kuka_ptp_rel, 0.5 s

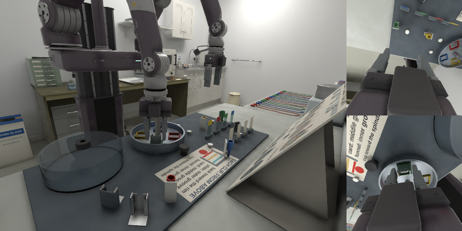R joints -18 48 30 86 -1 17 64, 435 -71 882, 0 0 -100, -72 -70 0, 43. L joints 16 27 21 107 0 25 -13, 406 289 1015, 0 0 -100, 5 -100 0, 76. Torso joints 824. Base. Camera 815 -388 1129, -65 68 -34, 72 70 3

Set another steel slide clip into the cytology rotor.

R: PTP_REL {A1 10.73, A2 -9.47, A3 -1.87, A4 5.63, A5 0.25, A6 5.60, A7 -47.78}
L: PTP_REL {A1 -2.80, A2 9.25, A3 -2.08, A4 -11.12, A5 -0.19, A6 3.69, A7 53.04}
L: GRIP(47.1)
